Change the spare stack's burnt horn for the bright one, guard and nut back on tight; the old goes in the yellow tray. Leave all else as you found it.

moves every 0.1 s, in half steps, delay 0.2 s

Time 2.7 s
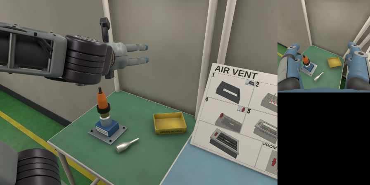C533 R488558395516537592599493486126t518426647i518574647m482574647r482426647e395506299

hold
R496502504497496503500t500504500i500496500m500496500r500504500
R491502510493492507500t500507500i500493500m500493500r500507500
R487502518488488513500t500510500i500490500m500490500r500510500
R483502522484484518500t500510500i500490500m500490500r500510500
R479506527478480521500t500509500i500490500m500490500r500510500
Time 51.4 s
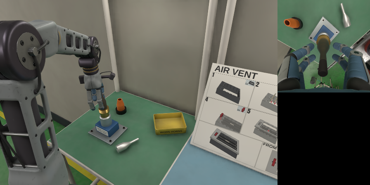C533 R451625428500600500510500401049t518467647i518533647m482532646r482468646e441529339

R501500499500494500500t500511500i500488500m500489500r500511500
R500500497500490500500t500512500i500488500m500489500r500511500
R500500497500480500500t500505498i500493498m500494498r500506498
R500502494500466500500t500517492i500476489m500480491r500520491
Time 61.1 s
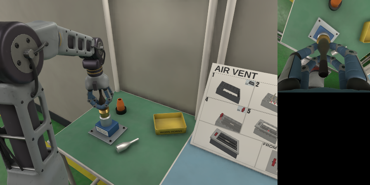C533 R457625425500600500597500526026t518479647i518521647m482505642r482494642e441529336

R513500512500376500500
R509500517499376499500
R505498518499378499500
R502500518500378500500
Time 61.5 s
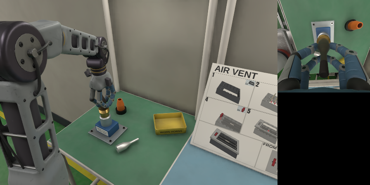C533 R460625427500600500550500587026t518479647i518521647m482505642r482494642e442529338

R497500519500378500500
R492498517500378500500
R489500515499378499500
R486500512499376499500
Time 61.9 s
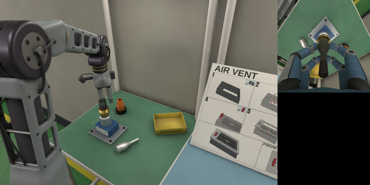C533 R460625430500600500463500593026t518479647i518521647m482505642r482494642e443530341

R483498509499376501500
R482496505499378501500
R480496501500378500500
R480496498500378500500
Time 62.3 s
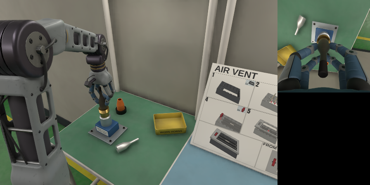C533 R457625433500600500404500528026t518479647i518521647m482505642r482494642e443530344

R483494492499378499500
R484494488499378499500
R486492485500378500500
R489492485500386500500
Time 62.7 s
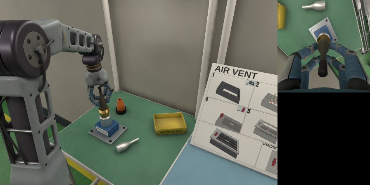C533 R453625432500600500418500443026t518479647i518521647m482505642r482494642e442530343

R494492489499428499500
R498492496499472499500
hold
hold
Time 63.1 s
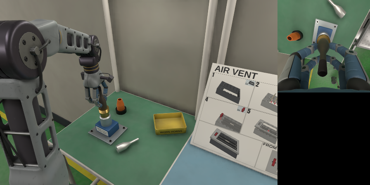C533 R452624430500600500471500404026t518479647i518521647m482505642r482494642e441530340

R500494500500504500500t500516494i500478492m500490495r500510495
R500496500500506500500t500506499i500492498m500496499r500503499
R500496500499508499500t500499500i500501500m500501500r500499500
R500498500499506499500
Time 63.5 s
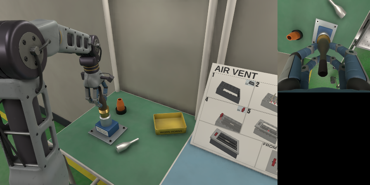C533 R452624430499600500469500405027t518478647i518521647m482505643r482494642e441530340

R500502500500506500500t500500499
R501504501500514500500t500500499i500500499m500501500r500499500
R505502507500554500500t500498500i500503500m500503500r500498500
R508502512500596500500t500494500i500507500m500510502r500490502
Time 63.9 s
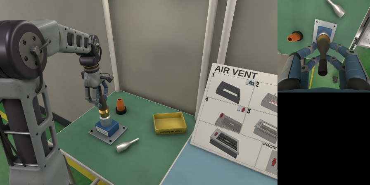C533 R452624430499600500465500406030t518476647i518523647m482507643r482492643e441530340

R512502514500618500500t500492500i500508500m500517503r500484503
R515500511500622500500t500496499i500505499m500516503r500484503
R519500506500622500500t500500499i500501499m500512502r500488502
R519500503500622500500t500503500i500499500m500507501
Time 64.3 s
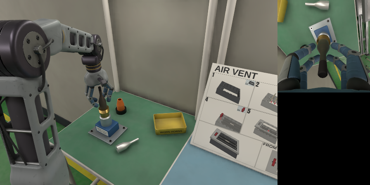C533 R454625433500600500413500451043t518470647i518529647m482518645r482482645e442530343

R518500498500622500500t500502500
R517500493500622500500i500499500
R515500489501622499500r500499500
R514500488501622499500
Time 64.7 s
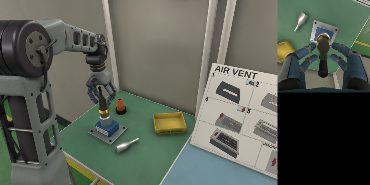C533 R458625433500600500407500538041t518472647i518529647m482527646r482473646e443530344

R511500485500622500500
R506500484500622500500
R500500482500622500500
R498500482501622501500
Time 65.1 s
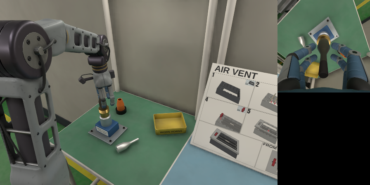C533 R460625430500600500472500596040t518472647i518528646m482528646r482473646e443530342

R495500482501622501500
R491500483500622500500
R487500488500622500500
R484500491500622500500
